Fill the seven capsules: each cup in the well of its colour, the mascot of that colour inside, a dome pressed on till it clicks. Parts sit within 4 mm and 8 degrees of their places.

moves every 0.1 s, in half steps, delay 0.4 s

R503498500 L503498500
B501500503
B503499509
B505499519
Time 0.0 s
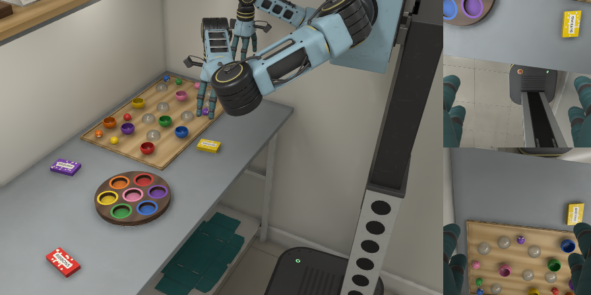C536 R525690647500600500464500407112t519434631i519566631m481566631r481434631e597661649 L501685559500600500536500593112t519566631i519434631m481434631r481566631e515631483

R500500500 B508498528
B511498538
B514497546
B516497555
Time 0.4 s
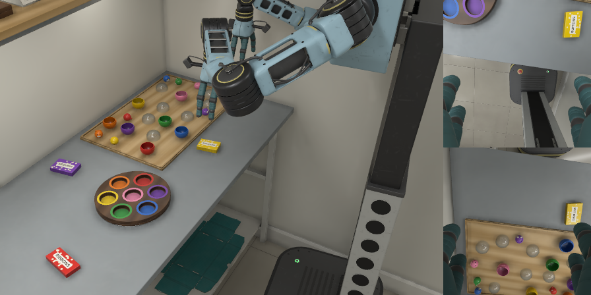C536 R522690645500600500466500406112t519434631i519566631m481566631r481434631e594661649 L500685556500600500534500594112t519566631i519434631m481434631r481566631e516631481

L501500498 B517497562
B519497568
B521496573
B523496578
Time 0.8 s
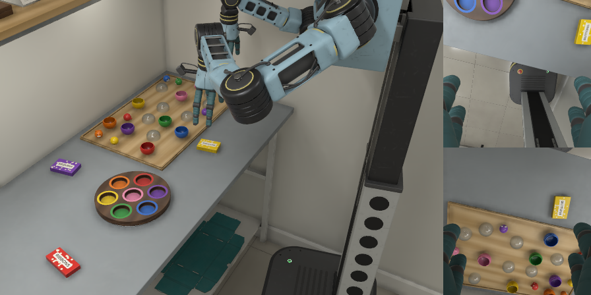C536 R506690636500600500479500402112t519434631i519566631m481566631r481434631e577661649 L496685545500600500521500598112t519566631i519434631m481434631r481566631e521631473

B523496581
B524496583
B524496585
B525496585
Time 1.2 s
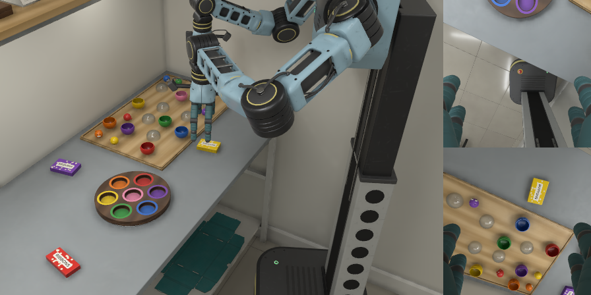C536 R484690617500600500500500400112t519434631i519566631m481566631r481434631e551661644 L494685526500600500501500600112t519566631i519434631m481434631r481566631e533631460

B524497584
B523497581
B522496578
B521496573
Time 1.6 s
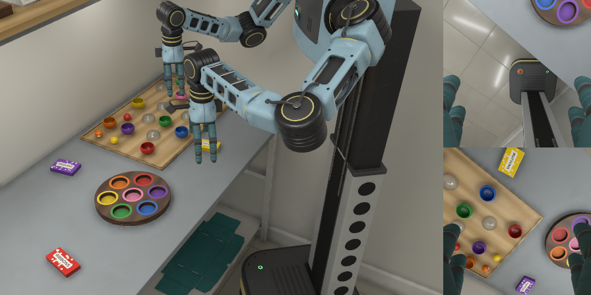C536 R466690593500600500521500402112t519434631i519566631m481566631r481434631e529661636 L495685506500600500479500598112t519566631i519434631m481434631r481566631e545631452

B520496568
B518497561
B516497554
B513498546
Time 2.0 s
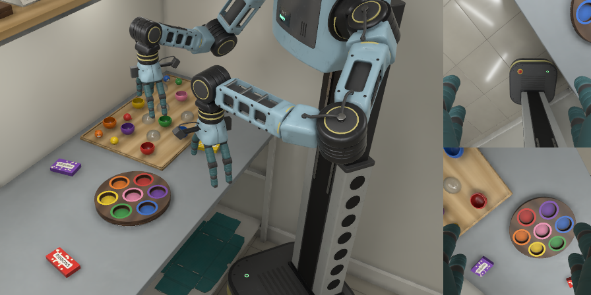C536 R452690559500600500545500411112t519434631i519566631m481566631r481434631e499661614 L502685482500600500455500589112t519566631i519434631m481434631r481566631e568630443

B510498538
B508498529
B506499520
B503499510
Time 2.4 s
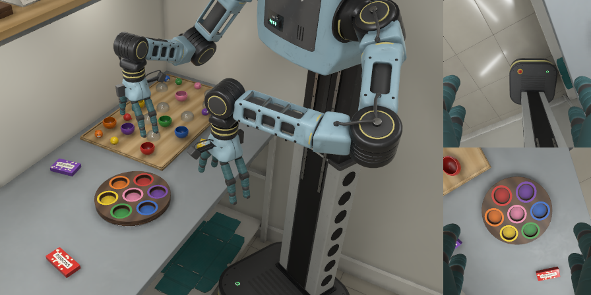C536 R448690539500600500558500419112t519434631i519566631m481566631r481434631e488661602 L509685471500600500442500582112t519566631i519434631m481434631r481566631e578630441

hold
hold
hold
hold
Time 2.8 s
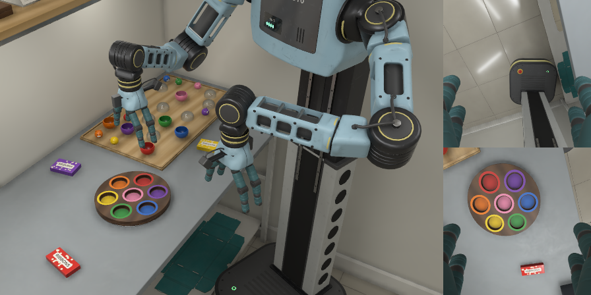C536 R447690528500600500564500423112t519434631i519566631m481566631r481434631e481661593 L513685465500600500436500577112t519566631i519434631m481434631r481566631e586630440

hold
R502500501500514500500t500502500i500498500m500498500r500502500
R502500504500526500500t500512500i500488500m500488500r500512500e500500500
R501500508500538500500
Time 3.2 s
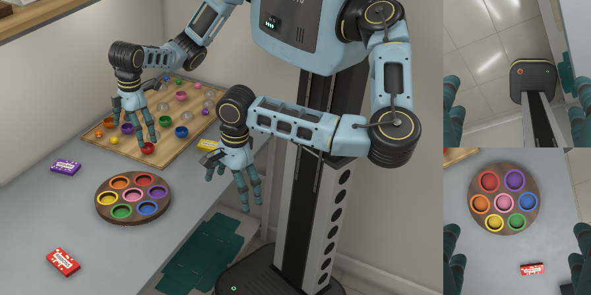C536 R447690529500600500564500423112t519434631i519566631m481566631r481434631e481661592 L513685465500600500436500577112t519566631i519434631m481434631r481566631e586630441

R502502511500542500500t500511500i500489500m500489500r500511500e501500506
R501502516500544500500t500511499i500490499m500490499r500510499e504502508
R500504517500544500500t500511500i500489500m500489500r500511500e505504511
R499506522500544500500t500511500i500489500m500489500r500511500e509506511
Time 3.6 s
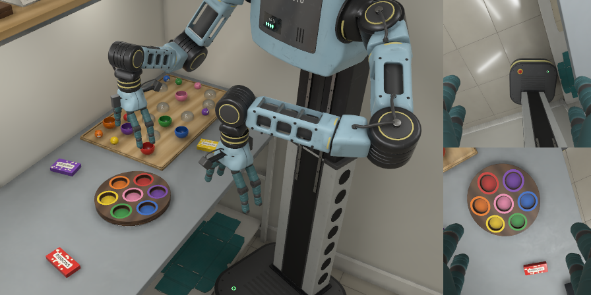C536 R447690529500600500558500419103t519441632i519560632m481560632r481440632e481662592 L513685465500600500436500577112t519566631i519434631m481434631r481566631e586631441

R500508524500544500500t500512500i500488500m500488500r500512500e511506513
R500508527500544500500t500512500i500489500m500489500r500511500
R501508530500546500500t500505500i500489500m500489500r500511500
R500510534500546500500t500505500i500495500m500495500r500505500e510504524
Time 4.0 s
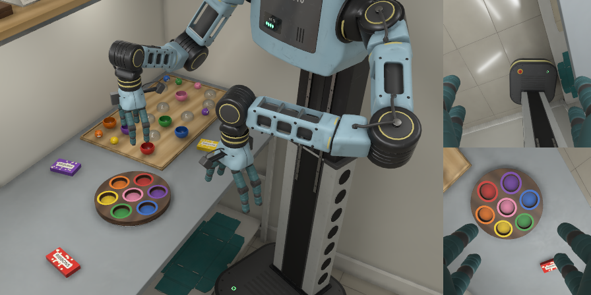C536 R447691531500600500535500406074t519456631i519546631m481546631r481454631e482662594 L513685465500600500436500577112t519566631i519434631m481434631r481566631e586631441

R499510536502544501500t500501500i500499500m500499500r500501500e502500531
R498510538502544501500t500508498i500491498m500491498r500509498e496494539
R499510539500544500500t500501500i500499500m500499500r500501500e496492544
R500512542500544500500t500507499i500488498m500488498r500512498e496490546
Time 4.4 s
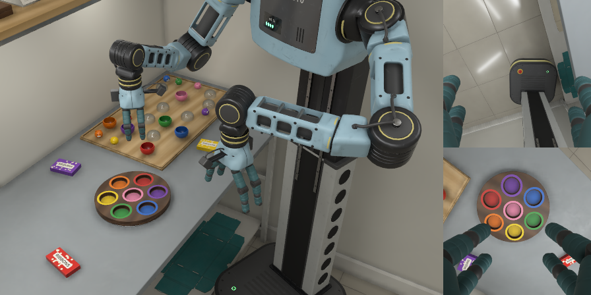C536 R447692535501600500511500401053t519466631i519534631m481534631r481466631e484663597 L513685465500600500436500577112t519566631i519434631m481434631r481566631e586630441

R500512542500544500500t500497501i500502501m500502501r500498501e496490546
R499512543500544500500i500502500m500502500r500498500e496488546
R499512543500544500500e496486546
R499512543500544500500e498484548
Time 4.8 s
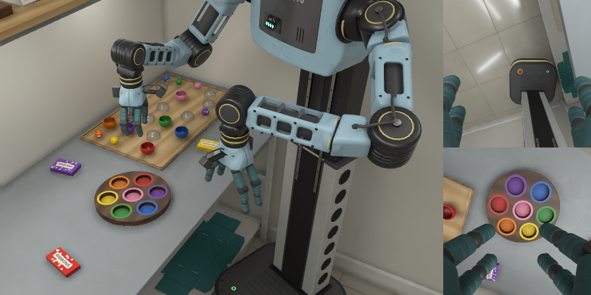C536 R446694540500600500490500401045t519470631i519531631m481531631r481469631e484663602 L513685465500600500436500577112t519566631i519434631m481434631r481566631e586630441

R499512543500544500500e498482548
R500512542500544500500e496482546
R500512542500544500500e497482545
R499512539500544500500e505488538
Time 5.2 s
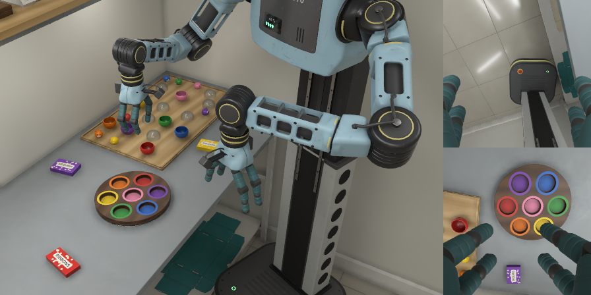C536 R446696548500600500464500407048t519468631i519532631m481532631r481468631e484661611 L513685465500600500436500577112t519566631i519434631m481434631r481566631e586630441

R499512539500544500500
R499510536500544500500
R501510533500544500500
R501508530500544500500
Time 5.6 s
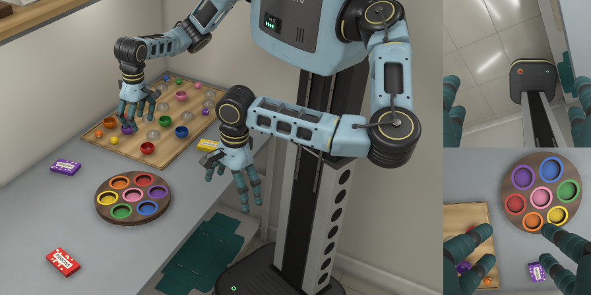C536 R445698553500600500445500416048t519468631i519532631m481532631r481468631e484659617 L513685465500600500436500577112t519566631i519434631m481434631r481566631e586631441

R502508528500544500500
R501506526502544501500
R501506523502544501500
R502506518502546501500
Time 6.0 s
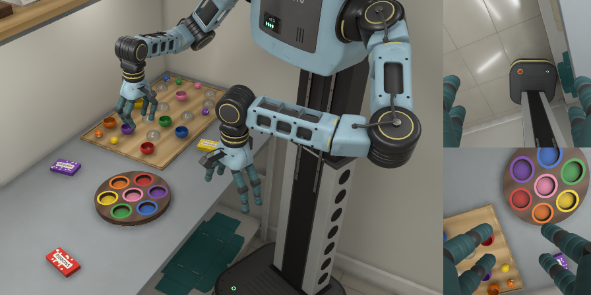C536 R445700559500600500427500432048t519468631i519532631m481532631r481468631e486658621 L513685465500600500436500577112t519566631i519434631m481434631r481566631e586631441

R501504516500544500500
R502502511500544500500
R501502508500542500500
R501500506500532500500
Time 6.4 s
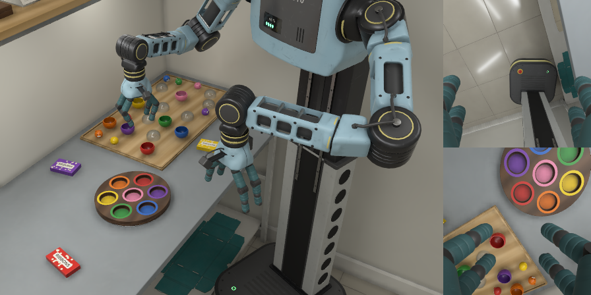C536 R445701562500600500413500451048t519468631i519532631m481532631r481468631e490659622 L513685465500600500436500577112t519566631i519434631m481434631r481566631e586631441

hold
R502500501
hold
hold
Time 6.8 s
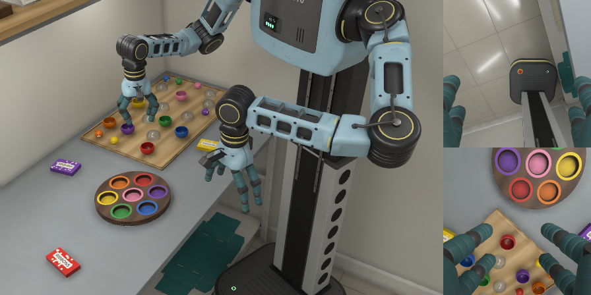C536 R445702564500600500404500473048t519468631i519532631m481532631r481468631e493661621 L513685465500600500436500577112t519566631i519434631m481434631r481566631e586631441

hold
hold
hold
R503498502
hold
